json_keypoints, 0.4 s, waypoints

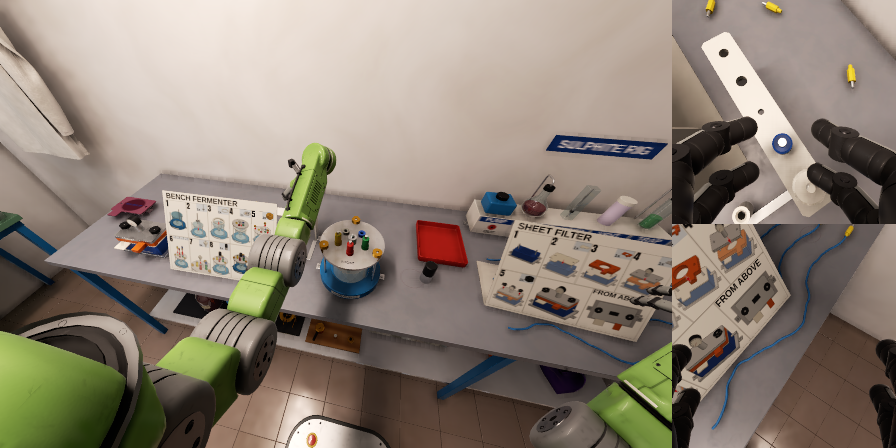R 425 -612 1119, 33 -47 -82, -82 -57 0, 126, tips 18 -74 147, 18 74 147, -18 74 147, -18 -74 147. L 744 299 1035, 29 46 -84, 83 -55 -1, 38, tips 18 27 147, 18 -27 147, -18 -26 146, -18 26 146. Base. Camera 114 16 1572, 69 15 -70, 21 -98 0
{"right": {"points": [385.2, -555.9, 1217.6, 484.6, -570.4, 1119.3, 364.8, -654.0, 1119.1], "thumb": [18.4, -73.9, 146.7], "index": [18.4, 73.7, 146.7], "middle": [-18.4, 73.7, 146.7], "ring": [-18.4, -73.7, 146.7]}, "left": {"points": [708.7, 244.0, 1135.7, 768.0, 283.6, 1035.0, 719.9, 315.3, 1035.6], "thumb": [18.3, 26.6, 146.8], "index": [18.4, -27.0, 146.8], "middle": [-18.4, -26.2, 146.2], "ring": [-18.4, 25.9, 146.2]}, "base": [0.0, 0.0, 0.000]}

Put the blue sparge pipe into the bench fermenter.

{"right": {"points": [385.1, -555.8, 1217.5, 484.6, -570.4, 1119.4, 364.6, -653.7, 1118.9], "thumb": [18.4, -73.8, 146.7], "index": [18.4, 73.6, 146.7], "middle": [-18.4, 73.6, 146.7], "ring": [-18.4, -73.6, 146.7]}, "left": {"points": [724.0, 263.0, 1093.0, 781.8, 307.3, 993.4, 731.9, 335.4, 993.4], "thumb": [18.3, 26.5, 146.8], "index": [18.4, -26.2, 146.8], "middle": [-18.4, -26.2, 146.1], "ring": [-18.4, 25.2, 146.2]}, "base": [0.2, -0.4, -0.001]}
